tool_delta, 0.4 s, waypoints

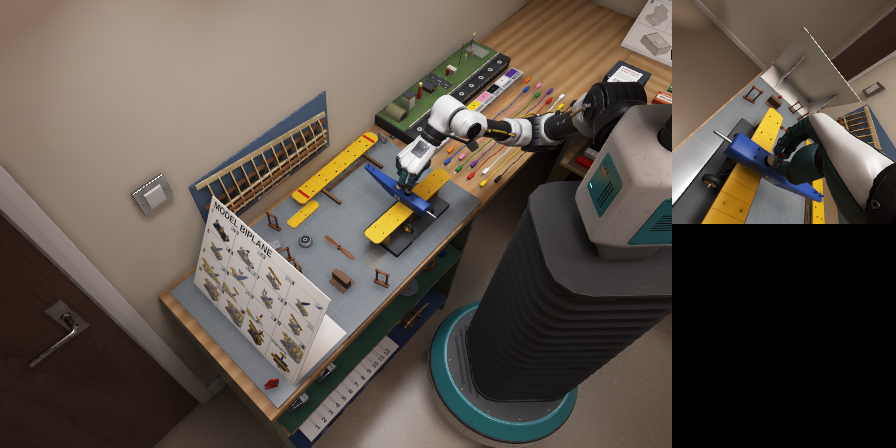R 164 1046 847, -16 99 -1, -69 -12 -71, 4, tips 15 36 124, 24 54 125, 6 55 125, -10 43 56, -22 42 51. Base. Camera 2071, -3 82 57, 100 4 0

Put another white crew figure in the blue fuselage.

R500501501500500500496t500507498i500498499m499493496r499500500l500500500 B500500500
